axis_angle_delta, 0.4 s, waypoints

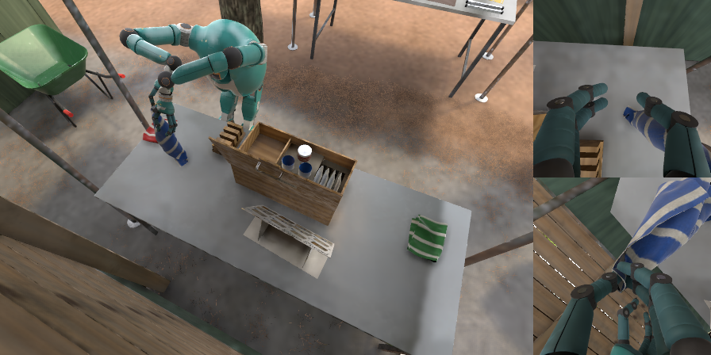R 586 -89 366, 82 -16 -55, -33 65 -68, 0, tips 0 -4 147, 12 1 146, -12 5 148. L 693 41 368, 57 -2 -82, -2 -100 0, 40, tips 0 29 145, 12 -28 147, -12 -28 147. Base. Camera 1235 861 1382, -43 -23 -87, -42 91 -3

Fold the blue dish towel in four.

right position: 0.0 0.0 0.0; rotation: 0.84 -0.46 -0.29 0.7; gripper: 0.1; thumb: 0.0 3.1 -2.1; index: 0.0 -2.1 -1.3; middle: 0.0 -2.6 -1.5
left position: 0.0 -0.1 0.1; gripper: 4.1; thumb: 0.0 0.0 0.0; index: 0.0 0.0 0.0; middle: 0.0 0.0 0.0
base: 0.0 0.0 0.0
